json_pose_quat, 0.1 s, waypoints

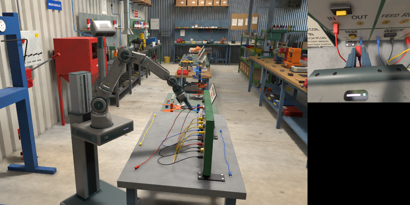R 575 345 242, 49 30 -82, 52 -86 -1, 12. Base. Camera 1415 -1191 773, -58 77 -28, 80 60 0
{"arm": {"position": [0.575, 0.345, 0.242], "rotation": [0.084, -0.919, -0.255, -0.289], "gripper": 0.012}, "base": [0.000, 0.000, 0.000]}

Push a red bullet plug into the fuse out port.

{"arm": {"position": [0.605, 0.357, 0.233], "rotation": [0.074, -0.925, -0.231, -0.294], "gripper": 0.000}}
